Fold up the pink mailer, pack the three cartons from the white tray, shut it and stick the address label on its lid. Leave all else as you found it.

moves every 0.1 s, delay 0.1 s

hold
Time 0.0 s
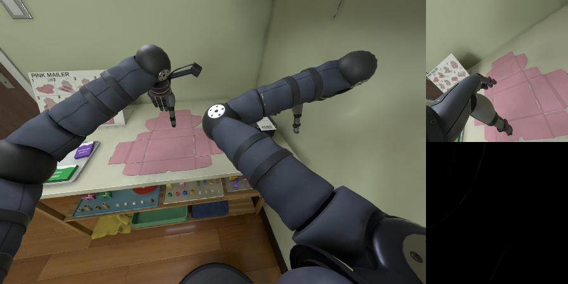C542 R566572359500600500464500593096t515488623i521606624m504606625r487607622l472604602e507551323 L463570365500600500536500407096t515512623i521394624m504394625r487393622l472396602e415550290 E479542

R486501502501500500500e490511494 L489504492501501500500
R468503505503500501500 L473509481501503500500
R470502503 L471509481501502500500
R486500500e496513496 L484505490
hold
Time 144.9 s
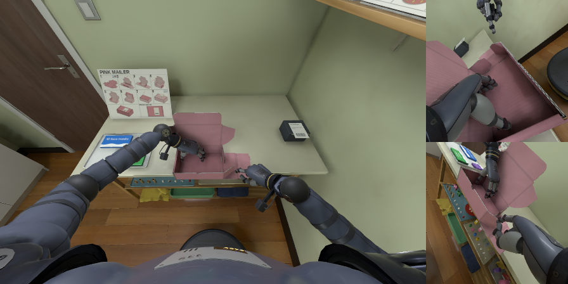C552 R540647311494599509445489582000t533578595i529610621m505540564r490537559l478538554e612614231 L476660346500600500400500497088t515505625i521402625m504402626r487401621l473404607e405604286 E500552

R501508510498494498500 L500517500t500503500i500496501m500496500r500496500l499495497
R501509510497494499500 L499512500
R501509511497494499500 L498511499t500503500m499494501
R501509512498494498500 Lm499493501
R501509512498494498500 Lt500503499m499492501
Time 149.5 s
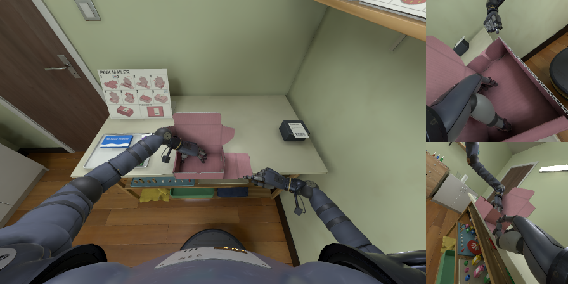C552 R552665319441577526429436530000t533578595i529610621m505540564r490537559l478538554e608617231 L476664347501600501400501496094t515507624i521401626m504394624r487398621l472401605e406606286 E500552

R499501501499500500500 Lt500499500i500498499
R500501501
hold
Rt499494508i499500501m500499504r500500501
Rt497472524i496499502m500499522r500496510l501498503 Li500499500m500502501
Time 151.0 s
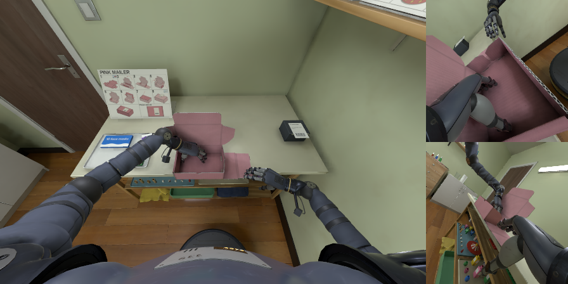C552 R551666319440575527431434531096t515491624i521603625m504603625r488603622l473596607e608618230 L476664347501600501400501496096t515508624i521399626m504395624r487398621l472400605e406606286 E500552

R497526485507508514500t500506500i500495500r500495500 Lt500499501
R496527486508508514500t500505501
R496526489507508513500t500511501i500494501m500497501
R495523494506508511500t500500499i500499500m500500501r500499500
R493518508503505506500t500497499
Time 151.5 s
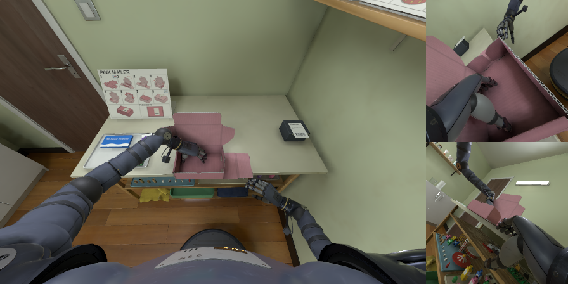C552 R549679312429554546455416529073t515504625i521593626m504593625r488595622l473592608e590627224 L476664347501600501400501496095t515507624i521399626m504395624r487398621l472400605e406606286 E500552

R492511521501501502500 Lt500499500m500503501
R494496521
R496482514e508497497
R498473512499499499500
R498471516499497498500
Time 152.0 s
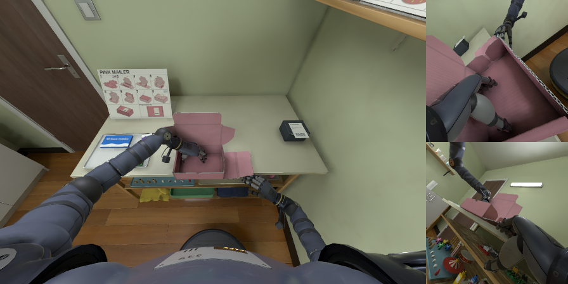C552 R546677319428550549459413528080t515500624i521594625m504594626r488595622l473592608e585629230 L476664347501600501400501496096t515508624i521399626m504395624r487398621l472400605e406606286 E500552

R497471522498495497500m499501499
R495471525497493496500
R493469521495491492500
R490467515494490489500e533484516
R488468512494490487500
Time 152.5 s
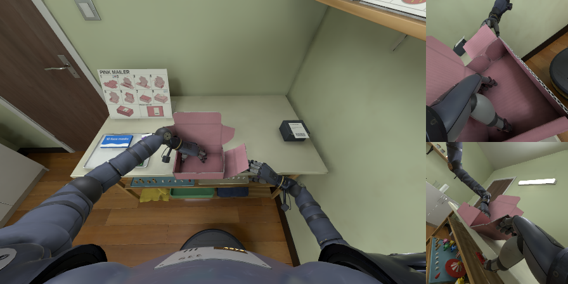C552 R543661329429560536446420527079t515500624i521594626m504593625r488595622l473592608e595626235 L476664347501600501400501496096t515508624i521399626m504395624r487398621l472400605e406606286 E500552

R486471513494490487500 Lm500502502
R485474514495490487500i500502500 Lt500499501
R483477514495490486500
R482479513495490485500
R483480513496491485500i500503499 Lt500498500
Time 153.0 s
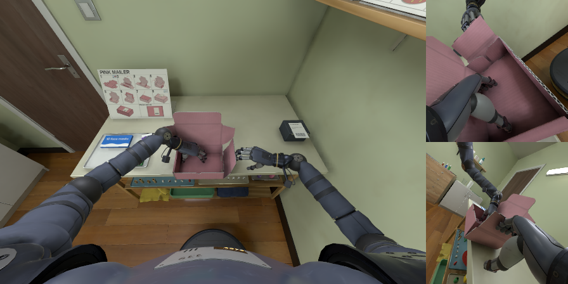C552 R536647335442580516423440521079t515500624i521593626m504595625r488595622l473592608e609616250 L476664347502600501400502496095t515507624i521399626m504395624r487398621l472400605e406606286 E500552

R486482514497491486500 Lt500498501i500501500m500503501
R489485514497491487500i500503499
R494492510498494492500 Lt500498501
R498498505499498497500i500502500
Ri500500501 Lt500498500i500499500
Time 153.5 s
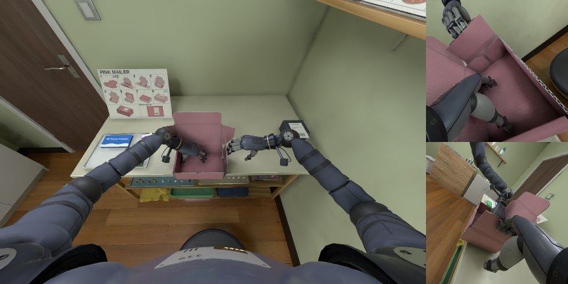C552 R531640340459591505410459512080t515500624i521595625m504594625r488595622l473592608e610608269 L476664347501600501400502496095t515507624i521400625m504395624r487398621l472400605e406606286 E500552

Lt500499500m500502501
R500501501
hold
Ri500500499
R499501502
Lt500499500
hold
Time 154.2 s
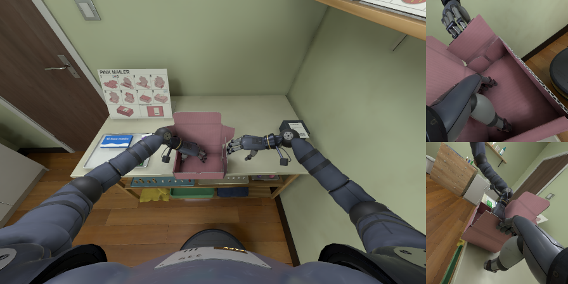C552 R531640340459591505410459512080t515500624i521594625m504594625r488595622l473592608e610608269 L476664347501600501400501496096t515508624i521399626m504395624r487398621l472400605e406606286 E500552

R500501502
Rm501500500
R496503502500499503500t500506500i500493500m501495500r500495500l499498501
R488505504501497508500
R483507505501495511500t500505500m500495500r500495500
R482507505501495511500t500508500i500495500r500497500
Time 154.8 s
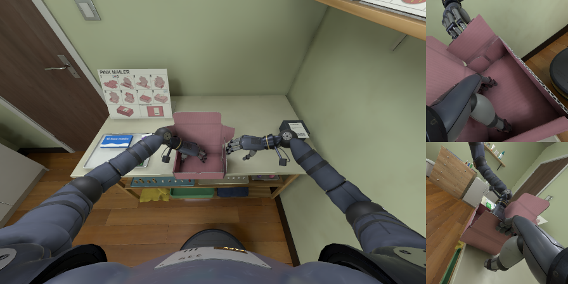C552 R529640341454589505412454510071t515504624i521589625m504590625r488591622l473590609e607610270 L476664347501600501400501496096t515508624i521399626m504395624r487398621l472400605e406606286 E500552

R482507505501495511500t501518499i500490500m500495500r500494500l500495500
R483508505500496511500t502530496i500484499m500491499
R483508505500497509500t502532493i500482498m500488499
R484508504500499506500t499487501i500506501m499501501
R485508504500500502500t498478504i500510502m499503502r500498500l500499500
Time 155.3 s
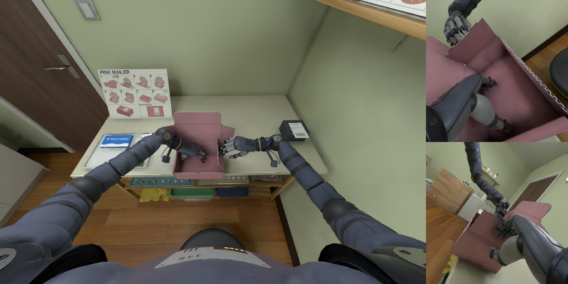C552 R519643343436577502423436502025t517534621i521571624m504578624r488583622l472585609e596617273 L476664347501600501400501496096t515508624i521399626m504395624r487398621l472400605e406606286 E500552

R486508504500500498500i500512501m499506502
R487507504500500494500t500493500i500508500r500499500
R490507504499500489500i500506500m501500500e503493509
R492507504499500487500t500501500i500499500m500498500r500498500l500498500e505491511
R493507503500500488500i500497500m500498500e503492509
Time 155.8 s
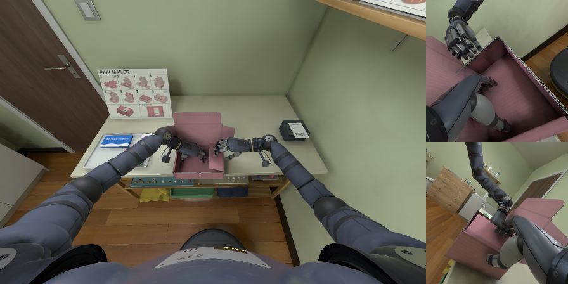C552 R512647344441581501419441502055t515512624i521583625m504581625r488582622l472584609e592617276 L476664347501600501400501496096t515508624i521399626m504395624r487398621l472400605e406606286 E500552

R494508502500501489500i500496500
R496508502500500489500
R497508502500500491500t500502500i500499500r500499500l500499500
R498508501499500493500t500507499i500497500m500498500
R499508501499500493500t500507499r500494500l500494500
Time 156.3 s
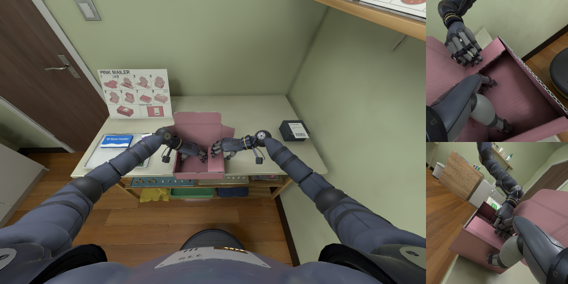C552 R510651345458591501409458502050t515514625i521580625m504579625r488580622l472582609e593613280 L476664347501600501400501496096t515508624i521399626m504395624r487398621l472400605e406606286 E500552

R499508501500500494500
R499508501500500495500t501506500i500496500m500496500r500494500l500494500
R499508501499500495500
R499507501499500494500m500496500r500497500
R500507501500500494500r500499500l500499500
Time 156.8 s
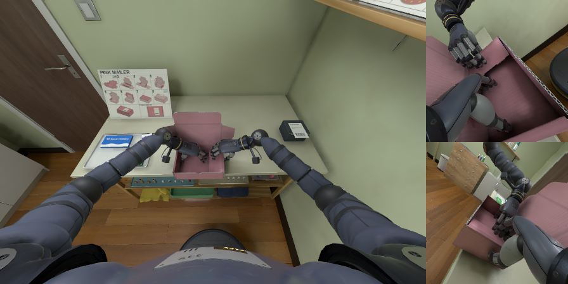C552 R511654345468595501405468502041t515520624i521576626m504577625r488573622l472574609e593612283 L476664347501600501400501496096t515508624i521399626m504395624r487398621l472400605e406606286 E500552

R500508501500500494500t500506499i500496499m500496499r500499500l500497500
R500508501499500494500m500496500
R501506501499500494500r500498500
R501506501499500493500t500504500i500498500l500498500
R501506502499500493500i500498500m500498500
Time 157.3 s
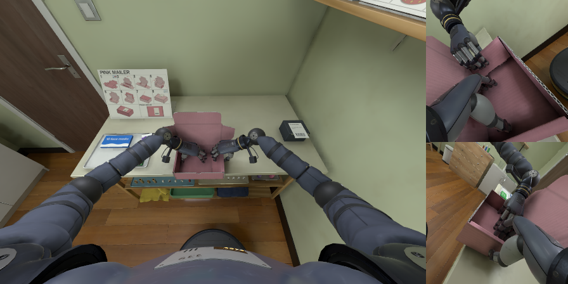C552 R511656345479598501402479502033t515524624i521572625m504573625r488571622l472571609e593610285 L476664347501600501400501496096t515508624i521399626m504395624r487398621l472400605e406606286 E500552

R501506502499500493500t500503500i500497500m500498500r500498499
R502505501500500493500i500497500m500497500l500498500
R502505501500500493500t500503500
R502504501499500494500t500504499i500497500m500497500r500501501l501498500
R502503501499500495500t500504499i500497500m500497500l501498500
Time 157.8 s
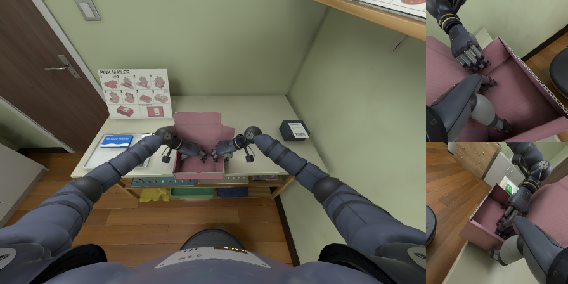C552 R513658345492600501400491502027t515528624i521569625m504570625r488569621l472569609e592609288 L476664347501600501400501496096t515508624i521399626m504395624r487398621l472400605e406606286 E500552

Rt500505499i500496500m500497500l500498500
R502502501500500500500t501505499i500496499m500497499r500499500l500498500
R502501502500500502500t501506499i500495499m500496499l500498500
R503500502500500503500t501507499i500494499r500498499
R503499501500500504500t500507498m500495499
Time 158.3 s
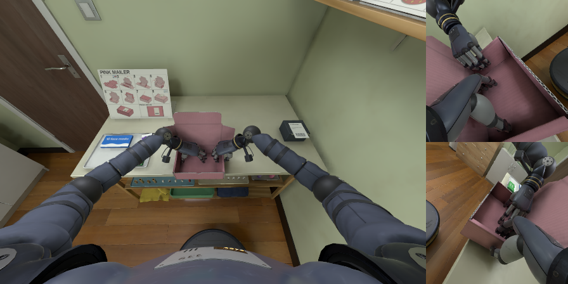C552 R513658345494600500400494502020t516532623i521567625m504568625r488570622l472566609e592608288 L476664347501600501400501496096t515508624i521399626m504395624r487398621l472400605e406606286 E500552

R503499501500500505500t500508498i499492498m500494499l500499500
R503498502500500505500t501509497i499491497m500493498l500498500
R503498502500500505500t501510497i500490498m500492498
R502497502500500504500t501511497i500490498
Rt501513496i500489497r500499500
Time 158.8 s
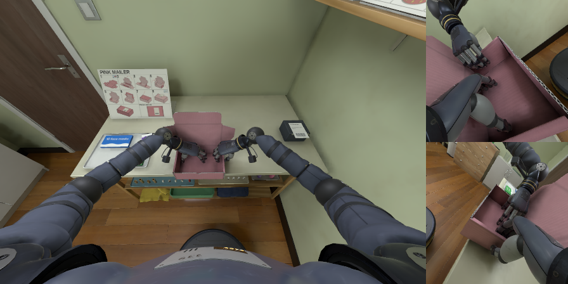C552 R514658344486599500401486502017t515534623i521566625m504567625r488568621l472565609e593609286 L477664347501600501400501496096t515508624i521399626m504395624r487398621l472400605e406606286 E500552

R502498502500501501500t501515495i499488497m501491497
Rt502516494i499487496
R501499502500500498500t502517494m501490497r500499500
R500501502500500494500t502518493i500486495l501498500
R500503502500501491500t502519493m500489496r500498500
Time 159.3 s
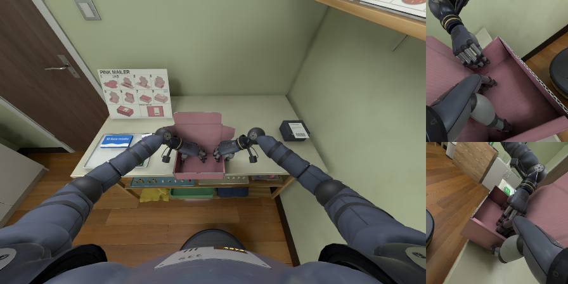C552 R514658344486599500401486502016t515535623i521566625m504566626r488568621l472565609e593609286 L476664347501600501400501496096t515508624i521399626m504394624r487398621l472400605e406606286 E500552

R500505502499501490500t502520492i500486495 L498510498
R501505502499500492500t502522491l500498500
R502505502499500495500
Rt503525490i499486496r500499500
Rt503526489i499485496l500498499
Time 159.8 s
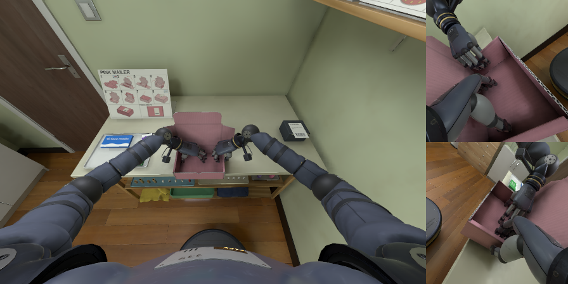C552 R514658345499600500400499502016t515533623i521564625m504565625r488566621l473562609e591607290 L477664348501600501400501496096t514508624i521399626m503394624r487398621l472400605e407606286 E500552

Rt503527488i499485495m501489496r500498500
R503505502500500501500t503528487i499484495
R504504501500500504500t503529486
R504502501499501507500t503530486i499483494m500489496r500498500
R504501501499501508500
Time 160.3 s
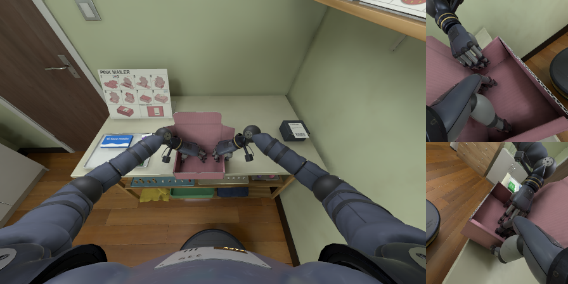C552 R514658345494600501400494502016t515534623i521565625m504565625r488566621l473562609e592608289 L477664347501600501400501496096t515508624i521399626m504395624r487398621l472400605e407606286 E500552

R504500502500500508500t504531485i499481493m500487495r500496499l501499500
R504498502500500508500
R504497502500501509500
R503495502501501509500
R502494502501501507500t504530485i500481493m501487495r500496499l500497499
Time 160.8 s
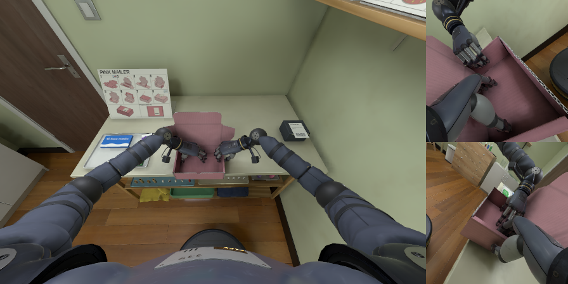C552 R515658344479598500402479502010t515538622i520562625m503563625r488564621l473564609e594610284 L477664347501600501400501496096t515508624i521399626m504395624r487398621l472400605e406606286 E500552

R500494502500501504500
Rt503527487m501491497r500497500l500496499 Lt500499501
hold
Rt503528486i499486495
Rt503529485r500497499
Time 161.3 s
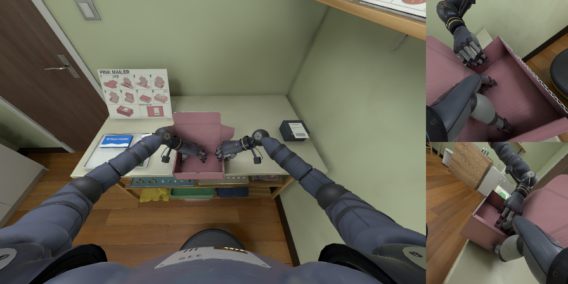C552 R515657344475597500403475502004t515539622i521558624m504559624r488561621l473563609e594611282 L476664347502600501400502496096t515508624i521399626m504395624r487398621l472400605e406606286 E500552

hold
hold
R499499502500501496500e503495505
R497500502500501491500
R497500502500501489500
R496500501500501489500
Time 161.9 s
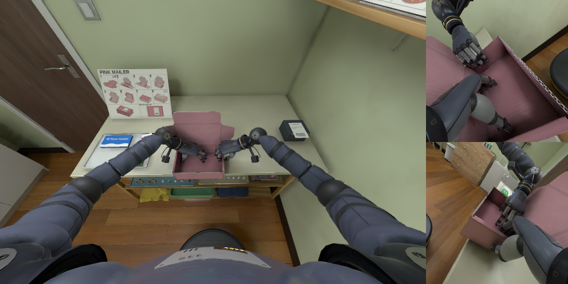C552 R514657345483599500401483502004t515539622i521557624m504558624r488560621l473562609e594609285 L476664347502600501400502496096t515508624i521399626m504395624r487398621l472400605e406606286 E500552

R496501501500501488500
R496502501500501489500
R497505501500501493500
R498508501t502523490i500491496m500495498
R499509500t501508497i500497499m500498499r500499500
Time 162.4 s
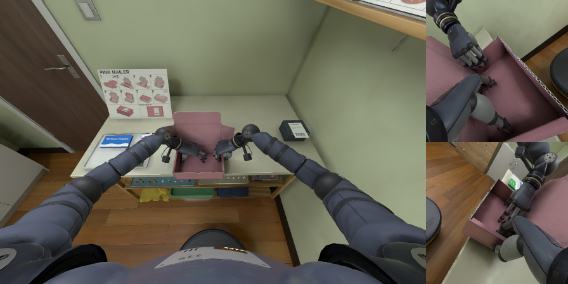C552 R514658345499600501400499504004t515538623i521556624m504558624r488559620l473560608e592606290 L476664348501600502400501496096t515508624i521399626m503395624r487398621l472400605e406606286 E500552

Rt500499500i500501500m500501500r500501500l500501500
Rt500499500i500503501m500503501r500503500l500503500
Rt500498500i500504501m500504501r500504500l500505500
R500505500t500498499i500505500m500505500r500505500l500505500
Rt500491500i500508500m500508500r500508501l499508501
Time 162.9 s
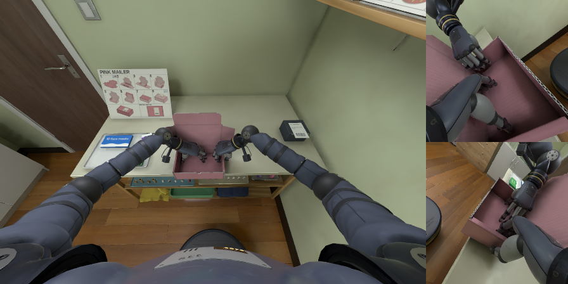C552 R514659345500600501400500504012t515534623i521560625m504561625r488563620l473564608e591607290 L476664347501600501400501496096t515508624i521399626m503395624r487398621l472400605e406606286 E500552

Rt500489501i500508501m500507501r500506501
Rt500492501
Rt500497501
Ri500501500l500501500
Rt500501500
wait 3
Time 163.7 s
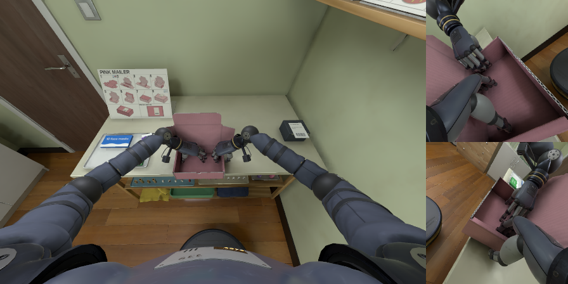C552 R514660345500600500400500504029t515524624i521569625m504569625r488569621l472572609e591607290 L476664347501600502400501496096t515508624i521399626m503395624r487398621l472400605e406606286 E500552

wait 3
R501478499
R503458496
R509462495
R514479494499499500500
R511497496
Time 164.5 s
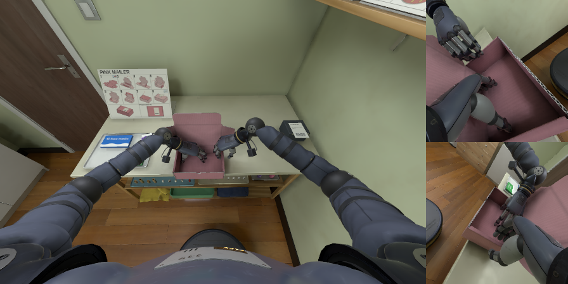C552 R517646343500600501400500504029t515524624i521569625m504569625r488569621l472572609e596603290 L476664347501600502400501496096t515508624i521399626m503395624r487398621l472400605e406606286 E500552

R504511500
R500517501
R501520501m499502502
R503519501m499505503
R505517501m499507506
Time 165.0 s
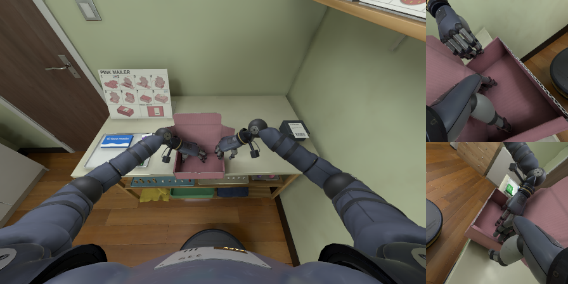C552 R517647343498600501400498503027t515524624i521569625m504564620r488569621l472572609e598604289 L477664348501600502400501495096t514508624i520399625m502394624r487398621l472400605e407606287 E500552

Rm499509507
Rm499509508
Rm499510508
Rm499511509
R505514502m499512509 L498508499
R504504502m499514509 L498500501t501501500i501499500m502502501r500499500l500498499
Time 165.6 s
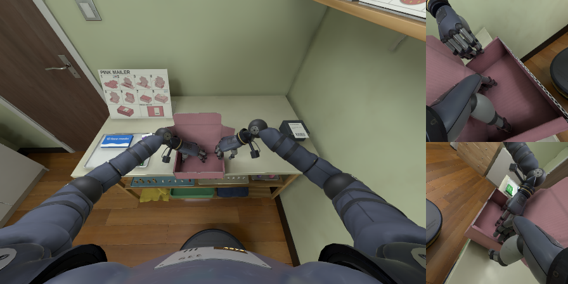C552 R517647343497600502400497503027t515525624i521569625m504564621r488569621l472572609e598604289 L476664348501600502400501495096t514508624i520399625m502395624r487398621l472400605e406606287 E500552

R502494501m499515508 L498490504t501497500i501504500m502507501r500505500l500504502
R493493495m499514506 L498479504t501489500i500512500m501514501r500513500l500510504
R485494488m499504501 L499471502i500511500m500513500r500513500
R488495488m500494497 L500469499i500510500m500512500r500513500l500509502
Rm501492496 L500470498t500494499i500511500m500512500r500513500l500513501e493487505
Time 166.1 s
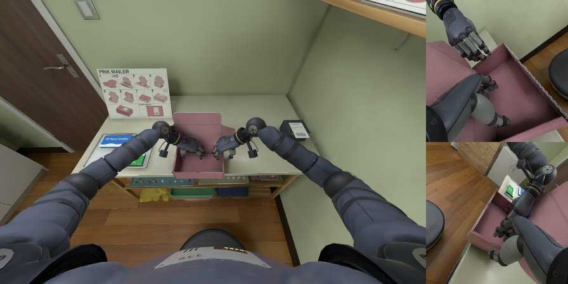C552 R514644338500600500400500503034t515525624i521569625m503578630r488569621l472572609e598603288 L476655347500600500400500496072t515497625i521410626m504409625r487410621l472410608e404603287 E500552

Rm501494496 L498473499t500490499i500511499m500512500r500512500l500514500
L494478498t500489500i500511500m500512500r500512500l500512500
L486485494t500489500i500511500m500512500r500505500l500505500
Rm500499500 L479491489t500489500i500505500m500505500r500505500l500503500
L474496485t500495500r500503500l500502500
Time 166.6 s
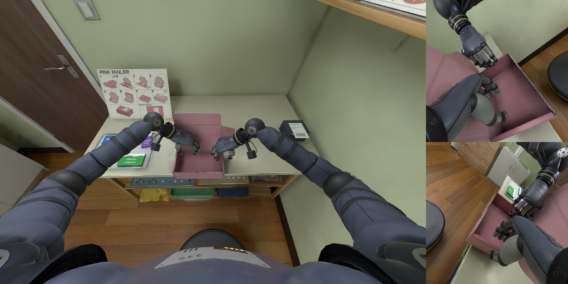C552 R514644338500600500400500503030t515525624i521569625m504570625r488569621l472572609e597603288 L471643345499600500400500496040t515483624i521428626m504428625r487427621l472426609e399597287 E500552

L472499485t501494499i500505499m500503499
L472501485t500498500i500503500m500503500
L473501486t500495499i500502500m500501500
L483500491t501488497i500505499m500503499
Lt500498500i500501500m500501500
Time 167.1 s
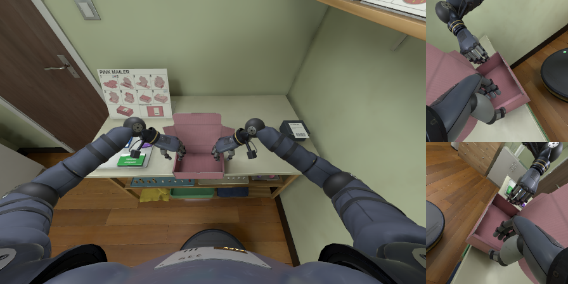C552 R514644338500600500400500503029t515524624i521569625m504569625r488569621l472572609e597603289 L457642338500600501400500496028t515475624i521432625m504431625r487430621l472428609e387594277 E500552

Lt499504501i500498500m500500501
Lt499506502
Lm500499500
hold
R500499499 Li500500501
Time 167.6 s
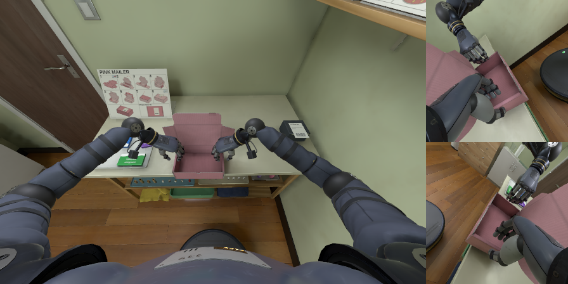C552 R514644338500600500400500503029t515524624i521569625m504569625r488569621l472572609e597603289 L456642337500600500400500496030t515475624i521431625m504431625r487430621l472428609e386594276 E500552

R500499499
hold
hold
R500510499t500502500i500498500m500498500r500499500l500498500 L500511499t500499500i500502500r500502500l500502500
R500520498t500504500i500497500m500499500 L500522499t501495499i500504499m500501500
R500523498t500501500i500499500m500499500r500499500 L500527499t500498500i500501500m500502500r500502500
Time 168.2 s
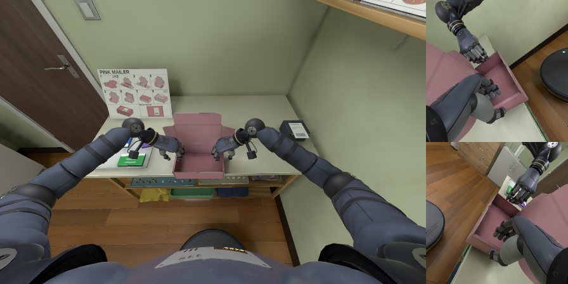C552 R514645338500600500400500503029t515525624i521568625m504569625r488569621l472571609e597604288 L456644337500600500400500496029t515475624i521431626m504431625r487430621l472429609e387594276 E500552

R500521498t500504499i500497499m500498499r500494500l500494500 L500525499t500496499i500503499m500501500r500506500l500506500
R500513499t500502500i500497500m500497500r500497500l500496500 L500515499t500499500i500503500m500503500r500503500l500503500
Rt500503500i500496500m500496500r500495500l500495500 Lt500497500i500505500m500505500r500505500l500505500
Rt500502501i500497501m500496501r500495500l500494500 L500500500r500505500l500505500
R500500500t500503500i500496500m500496500 Lt500497500i500505500m500505500l500505500
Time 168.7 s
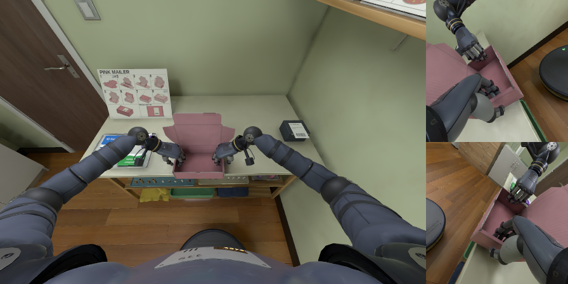C552 R514654337500600500400500503020t515529624i521564625m504565625r488564621l472565609e596606286 L456654337500600500400500496020t515471624i521436625m504435625r487436621l472434609e389598274 E500552

Rt500503500i500495500m500495500r500495500l500494500 Lt500497500i500505500m500505500r500505500l500505500
Rt500504500i500494500m500495500r500495500l500494500 Lt500497500i500505500m500505500r500505500l500505500
Ri500495500m500495500r500499500l500494500 Lt500497500i500505500m500505500r501500500l500505500
Rt499504500i500494500m500495500r500501500l500500499 Lt500496500i500500499m500505500r500499500l501502500
Rt499502500i500499500m500499500l501501499 L499500500500500500500i500499500m500500499l501500500
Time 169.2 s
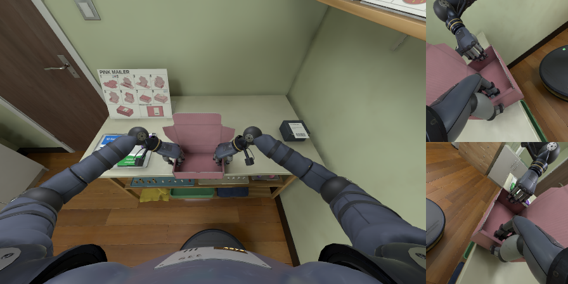C552 R514653337500600500400500503009t516534624i521557626m504558626r487558622l472557610e596607286 L457654337500600500400500496009t515467624i521443626m504442626r487441622l472442609e389598275 E500552

Rt500507498i500495498m500498499r500499499l501498499 Lt500499500i500503499m500501499r500501500l501502500
Rt502515495i499491496m500496498r500497499l500499500 Lt500492497i500507498m500504498r500502499
Rt502520492i499487495m500494497 Lt501485494i499511496m500507497r500503499l500503499
Ri499488495l500499500 Lt502481492i499512495m500508497r500503499l500503499
Rt502520493i499487495m501493497l501498500 Li499511496
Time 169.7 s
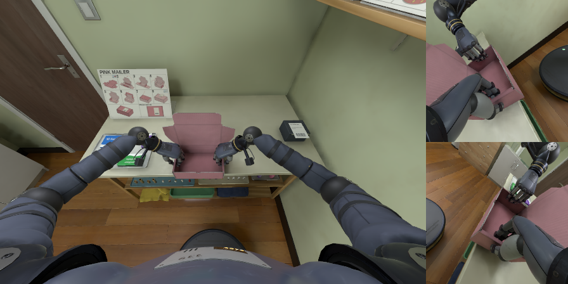C552 R514653337500600500400500503005t515536624i521556626m504557625r487558621l472558609e596606286 L457654337500600500400500496005t515464624i521444625m504443625r487442621l472443610e389598275 E500552

Rt502519493r501498499 Lt502482493
Ll501503499
R501501500500501500500 L499500500
R501501502 L499500502
R501500513 L499500512
R502500525500500500500 L500500524500499500500
R502501531500499500500 L500500530
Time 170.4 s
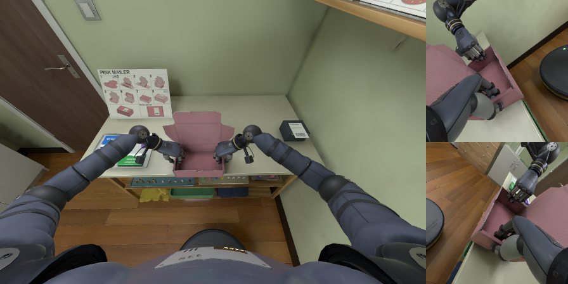C552 R514653341500600500400500503005t515537624i521556626m505557625r488558621l473558610e595606288 L457654341500600500400500497005t515463623i521444625m504443625r487442621l472443609e390598277 E500552

R502501532 L500500530500498500500
R502500531 L500499529
R502500529500500500500t502515495i500490497m500495498r500499500l500498499 L500499527t501486495i499508497m501504498l500502500
R502500518t501505498i500497499m500498499l500499500 L500500518t500495498i500503499m500502499r500501500l500501500
R502500507t500499500i500501500m500501500r500501500l500501500 Lt500501500i500499500m500499500r500499500l500499500
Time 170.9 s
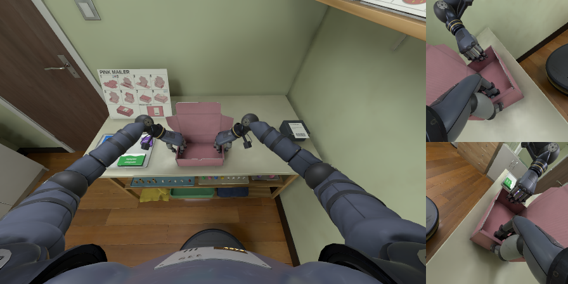C552 R514653356499600500400499501005t516536624i521556626m505557626r488558621l473557609e586603296 L457654355500600500400500496005t515464623i521444625m504443625r487442621l471443610e399599286 E500552

Rt500498500i499502500m500502500r500502500l500502500 Lt500502500i500498500m500498500r500498500l500498500
Rt500497500i499503500m500503500r500504500l500503500 Lt500503500i500497500m500497500r500496500l500498500
Rt500496500i500504500m500504500r500504500l500503500 Lt500504500i500496500m500496500r500496500l499495500
Rt500490500i500513499m500510499r500510500l499513500 L500500500500499500500t500509500i500488499m500490499r500491500l500489500
Ri500511499r500508500 Lt500508501i500490500m500491500r500492500l500492500
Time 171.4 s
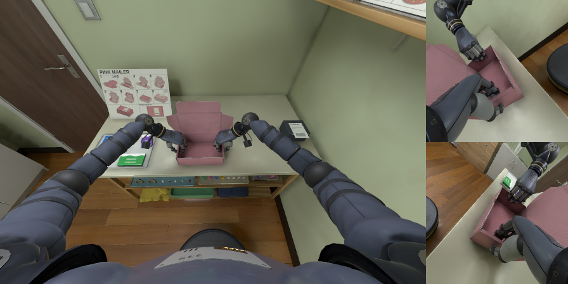C552 R515654357500600500400500502015t515532624i521561626m505562626r488563621l473562610e585602296 L457654356500600500400500495015t515468624i521439625m504438625r487437622l471438610e400598287 E500552

Ri500506499l500508499 Li500494500l501492499
hold
hold
hold
hold
hold
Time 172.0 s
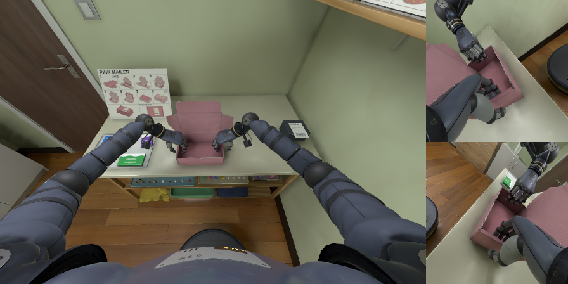C552 R515654357499600500400499502030t515524624i521570625m505570625r488570621l473572609e585602296 L457654356500600500400500494030t515476625i521431625m504431625r487430622l472428609e400598287 E500552

R500497499 L500496500
R502478498500503500500 L498478498500497500500e489490498
R505461497500507501500t500495500i500505500m499505500r500505500l500505500 L496461496501493499500t500504500i500496500m500496500r500496500l500497500e480485494
R508465494501511502500t500486500i500513500m499513500r500513500l500511500 L492465493501488498500t500512500i500488500m500488500r500488500l500488500
R511478491501516503500t500479500i500521500m500521500r500521500l500519499e527498487 L490478490501484497500t500520500i500481500m500483500r501482500l500482500
R514486489501520503500t500475500i500524500m500524500r500517501l500521496 L487487488501480496500t500525500i500476500m500480501r501478500l500479497
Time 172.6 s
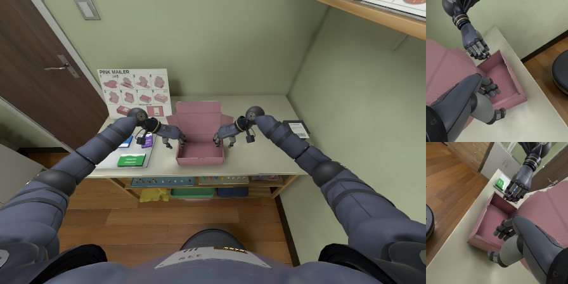C552 R517642356498600501401498511042t515519624i521576625m504575625r488576622l473578609e592600295 L455642354501600501401501484040t515480625i521426625m504425626r487425622l472423609e393594284 E500552

R516489488501523504500t500479500i500520500m500522500r500524500l500518493 L485489488502477496500t501523499i500478500m500476500r500478500l500482493
R516489487502524505500t500485498m500515500l500511495 L484489486502476496500t500517498m500481499l501491496
R516488486502524505500i500506499r500510499l499506497 L484488485502476495500i500493499r500491500l500493497
R516488486501524504500t500497499 L484489485502476495500i500497499r500495500l499495497
R515490488501523504500 L486490487502478496500
